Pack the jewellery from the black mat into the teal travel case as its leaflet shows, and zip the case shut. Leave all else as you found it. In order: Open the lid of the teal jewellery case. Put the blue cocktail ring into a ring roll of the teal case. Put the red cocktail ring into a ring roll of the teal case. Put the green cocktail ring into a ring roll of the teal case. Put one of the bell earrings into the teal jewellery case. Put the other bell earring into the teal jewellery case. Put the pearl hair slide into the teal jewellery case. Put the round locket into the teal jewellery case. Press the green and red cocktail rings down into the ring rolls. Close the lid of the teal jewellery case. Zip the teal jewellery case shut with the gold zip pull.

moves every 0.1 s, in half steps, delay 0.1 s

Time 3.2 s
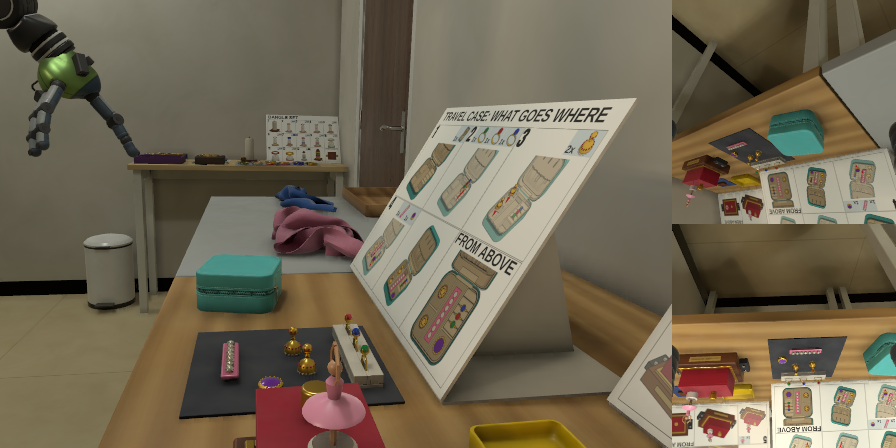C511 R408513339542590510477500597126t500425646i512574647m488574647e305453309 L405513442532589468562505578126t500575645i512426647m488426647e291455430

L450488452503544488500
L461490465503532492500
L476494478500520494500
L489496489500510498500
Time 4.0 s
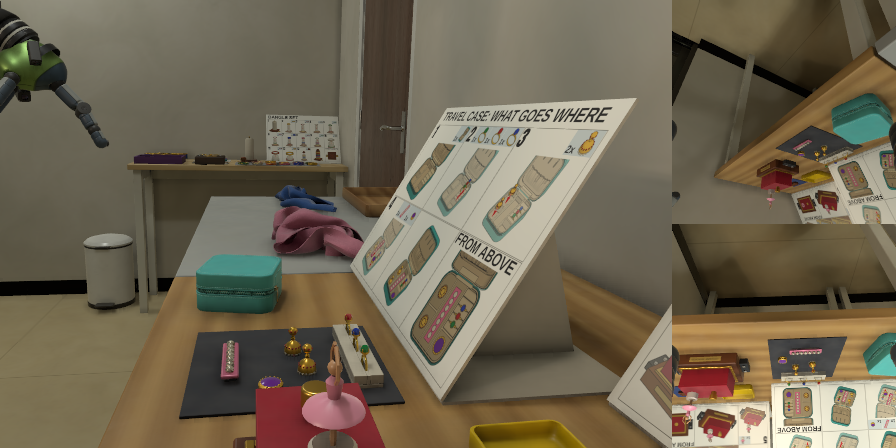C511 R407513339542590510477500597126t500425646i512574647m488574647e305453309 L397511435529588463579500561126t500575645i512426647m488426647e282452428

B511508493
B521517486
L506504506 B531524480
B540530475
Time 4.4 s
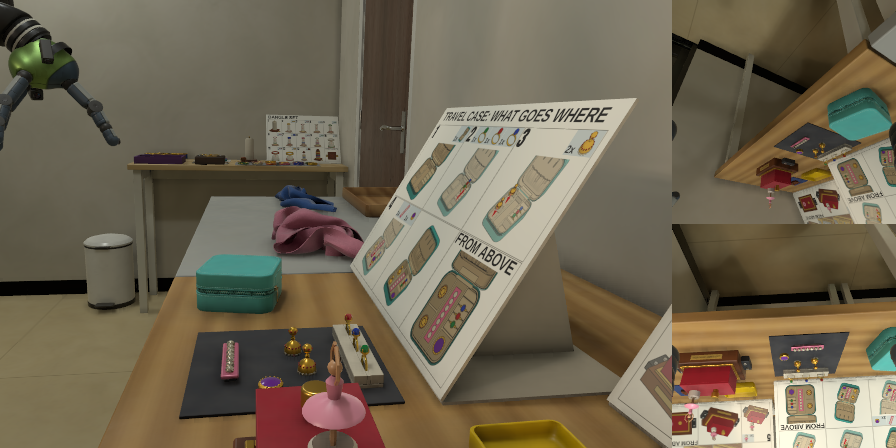C511 R410513340543590509480500598126t500425646i512574647m488574647e308453313 L402510436529588462581499559126t500575645i512426647m488426647e288452432

B546534471
R506502504500500502500 B549537468
B550537468
B548535469
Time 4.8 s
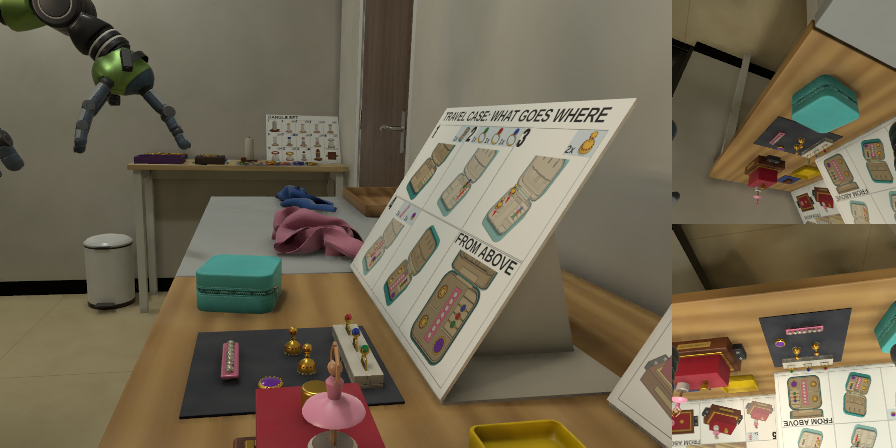C511 R429513352543590504490500599126t500425646i512574647m488574647e323453335 L431511448524588459586500551126t500575645i512426647m488426647e316452456

B543531472
B536527476
B527521482
B517513489
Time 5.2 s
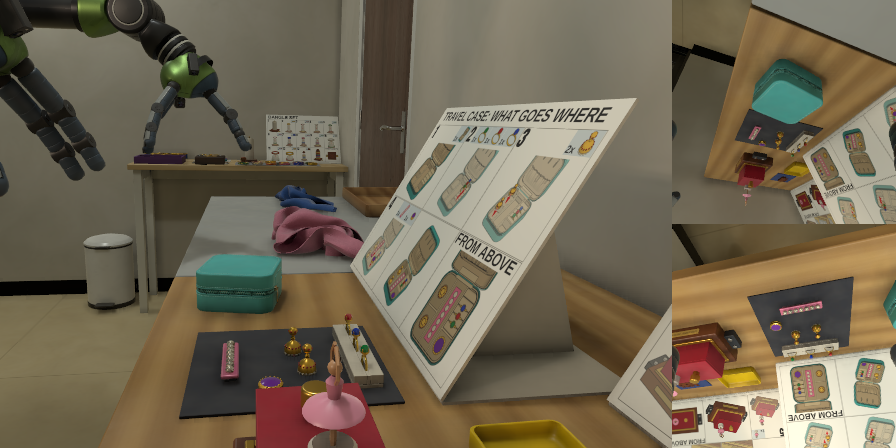C511 R441513356543590501497500600126t500425646i512574647m488574647e333453346 L449511452521588457590500544126t500575645i512426647m488426647e333452467

B507505496
hold
hold
hold
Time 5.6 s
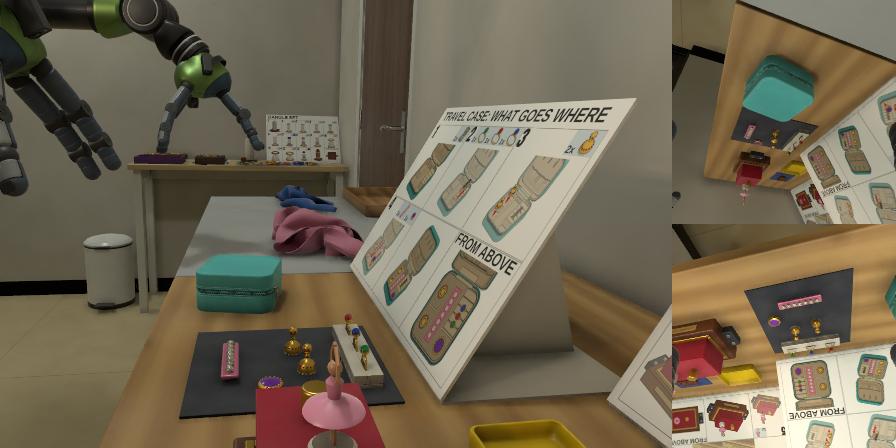C511 R442513357543590501498500600126t500425646i512574647m488574647e335453349 L451511453521588457590500543126t500575645i512426647m488426647e338452470

hold
hold
hold
hold
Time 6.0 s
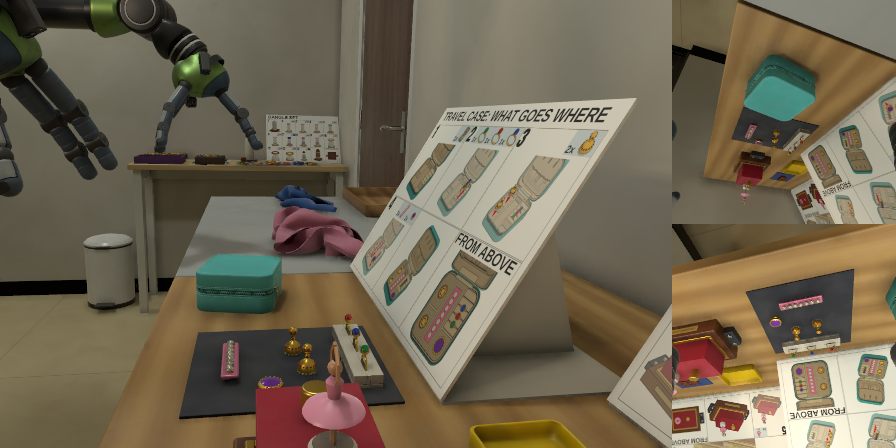C511 R442513357543590501498500600126t500425646i512574647m488574647e336453349 L452511453521588457590500543126t500575645i512426647m488426647e339452470

hold
R496498499
hold
hold
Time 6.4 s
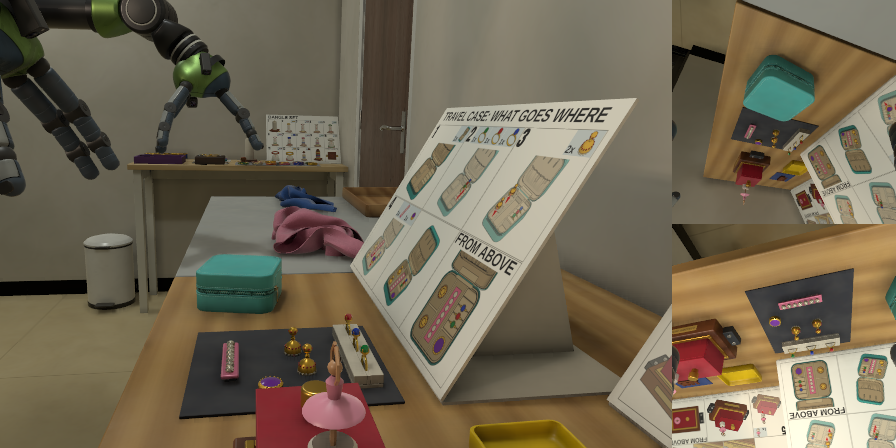C511 R442513357543590501498500600126t500425646i512574647m488574647e336453349 L452511453521588457590500543126t500575645i512426647m488426647e339452470

hold
R500504502 L500504502
R500516500e500516500 L500516500e500516500
R500534500e500534500 L500534500e500534500
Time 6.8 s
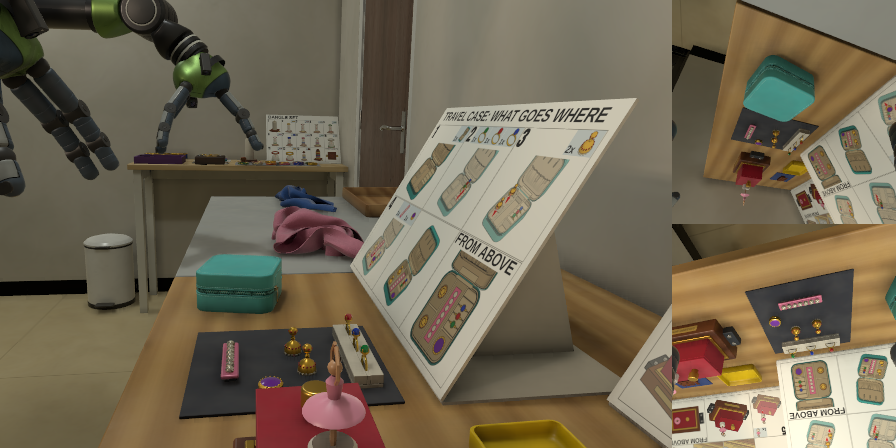C511 R442513357543590501498500600126t500425646i512574647m488574647e336453349 L452512453521588457590500543126t500575645i512426647m488426647e339452470

R500552500e500548500 L500552500e500548500
R500560500e500552500 L500560500e500552500
R500558500e500552500 L500558500e500552500
R500554500e500552500 L500554500e500552500
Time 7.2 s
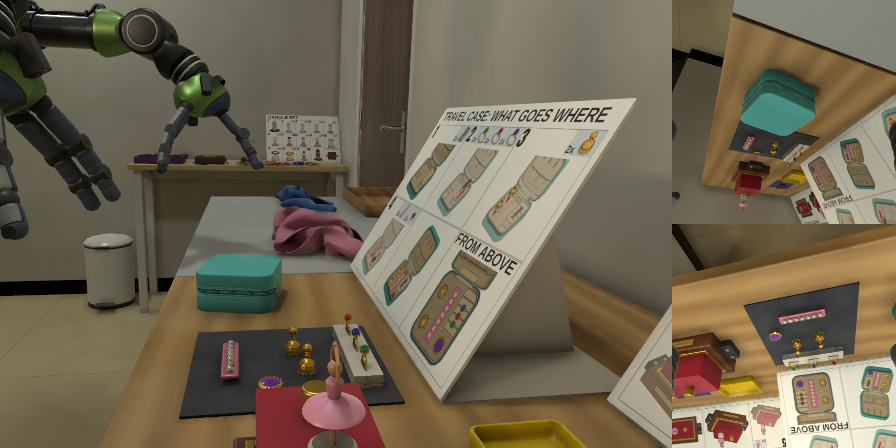C511 R442523357543590501498500600126t500425646i512574647m488574647e336462349 L452522453521588457590500543126t500575645i512426647m488426647e339461470

R500550500e500552500 L498550500e500552500
R498546500e498552500 L498546500e498552500
R498534500e498548498 L498534500e498548500
hold
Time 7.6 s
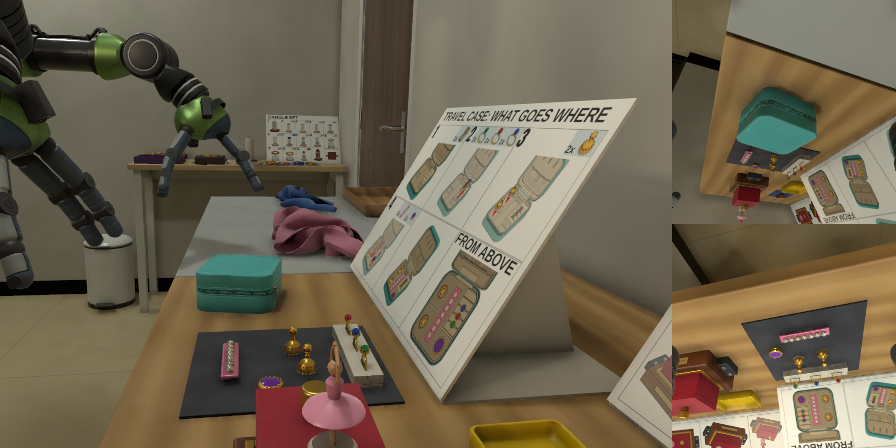C511 R442532357543590501498500600126t500425646i512574647m488574647e336471349 L452530453521588457590500543126t500575645i512426647m488426647e339470470

L500506500
R500502500
hold
hold
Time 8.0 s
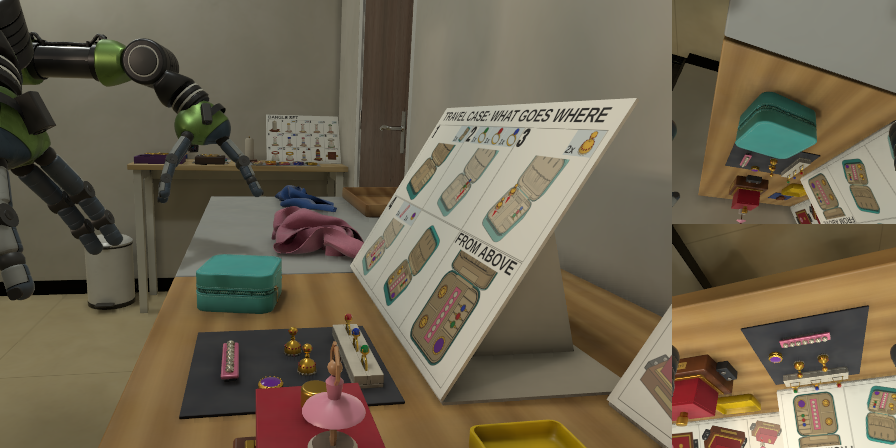C511 R442532357543590501498500600126t500425646i512574647m488574647e336473349 L452531453521588457590500543126t500575645i512426647m488426647e339471470

hold
Rt500502499i500499499m500499499
Rt500510502i500489503m500489503
Rt500526506i500480505m500480505
Rt500529506i500480505m500480505
Rt500526503i500480503m500480503
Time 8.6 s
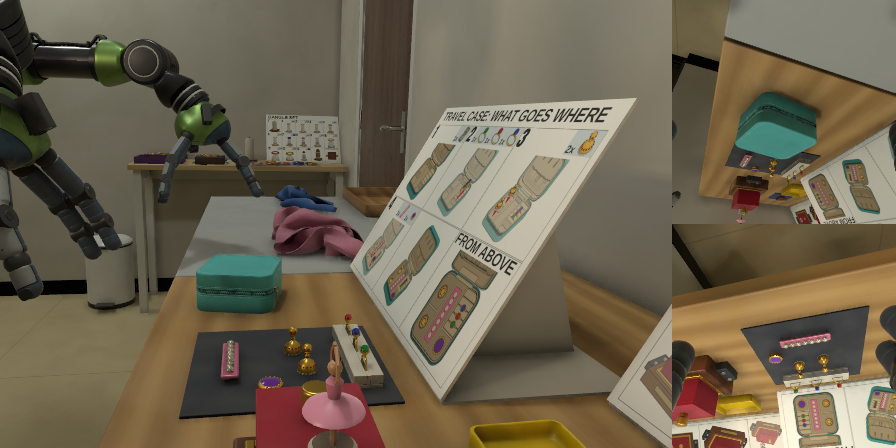C511 R442532357543590501498500600095t500446650i512558651m488558651e336473349 L452531453521588457590500543126t500575645i512426647m488426647e339471470

Rt500517500i500480502m500480502
Rt500512498i500480501m500480501
Rt500511497i500480499m500480499
Rt500510496i500480498m500480498
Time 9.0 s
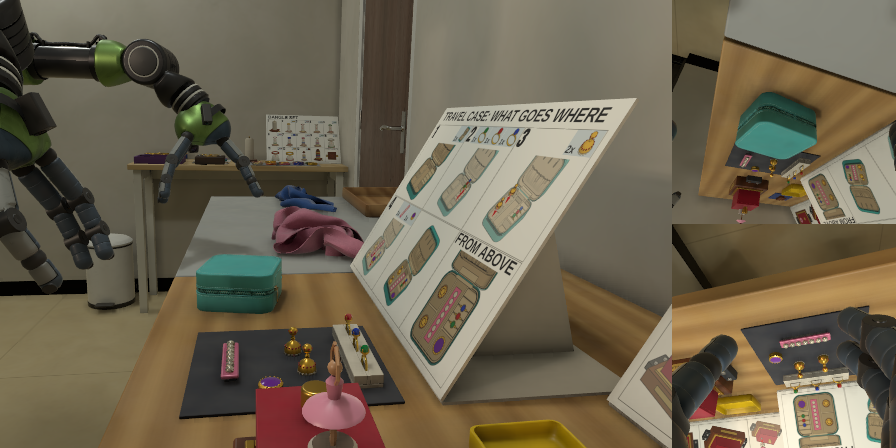C511 R442532357543590501498500600058t500463650i512538652m488538652e336473349 L452531453521588457590500543126t500575645i512426647m488426647e339471470

Rt500510496i500481497m500481497
Ri500481496m500481496
Ri500481495m500481495
Ri500482493m500482493
